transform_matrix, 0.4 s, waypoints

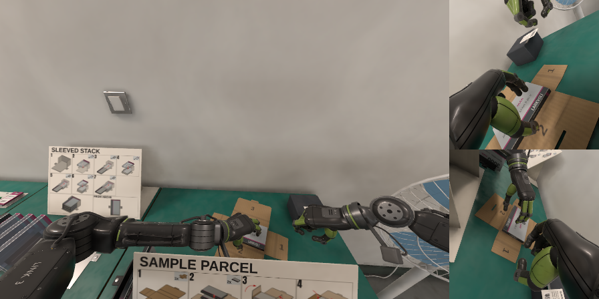R 388 -250 111, 6 13 -99, 40 91 14, 11, tips 17 29 107, 18 65 108, 6 44 74, -10 40 66, -22 39 60. L 418 -76 42, 17 -26 -95, -53 79 -31, 57, tips 15 -11 125, 24 -83 125, 6 -83 126, -10 -41 66, -21 -40 59. Base. Camera 112 1 587, 86 2 -50, 2 -100 0
right matrix: -0.917 0.395 0.059 0.388 0.400 0.907 0.132 -0.250 -0.001 0.144 -0.990 0.111; gripper: 0.011; thumb: 0.017 0.029 0.107; index: 0.018 0.065 0.108; middle: 0.006 0.044 0.074; ring: -0.010 0.040 0.066; little: -0.022 0.039 0.060
left matrix: -0.831 -0.528 0.173 0.418 -0.556 0.790 -0.260 -0.076 0.001 -0.312 -0.950 0.042; gripper: 0.057; thumb: 0.015 -0.011 0.125; index: 0.024 -0.083 0.125; middle: 0.006 -0.083 0.126; ring: -0.010 -0.041 0.066; little: -0.021 -0.040 0.059
base: 0.000 0.000 0.000

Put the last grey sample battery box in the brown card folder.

right matrix: -0.917 0.395 0.059 0.389 0.400 0.907 0.132 -0.251 -0.002 0.144 -0.990 0.111; thumb: 0.018 0.029 0.107; little: -0.021 0.039 0.060
left matrix: -0.895 -0.442 -0.052 0.421 -0.445 0.894 0.048 -0.030 0.025 0.066 -0.998 0.086; thumb: 0.016 -0.010 0.125; ring: -0.010 -0.040 0.065; little: -0.021 -0.039 0.060
